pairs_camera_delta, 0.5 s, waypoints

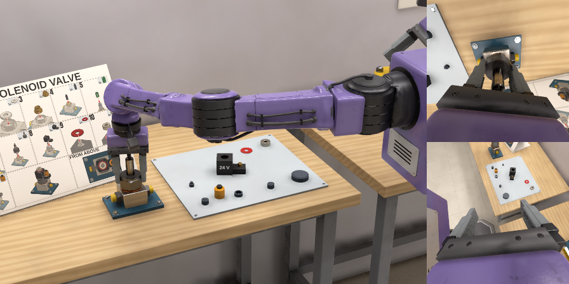R 431 -179 1652, -73 63 27, -19 -57 80, 94. L -200 83 1720, 1 89 46, -100 5 -6, 51. Base. Camera 1782, -2 -89 -46

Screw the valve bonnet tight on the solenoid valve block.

R: position x=+0 y=+0 z=+0 rotation rx=+0.1 ry=+0.0 rz=+0.0 | L: position x=+0 y=+0 z=-1 rotation rx=+1.2 ry=+63.3 rz=+32.8 grip=-6 | base forward=+0 left=+0 turn_left=+0.0
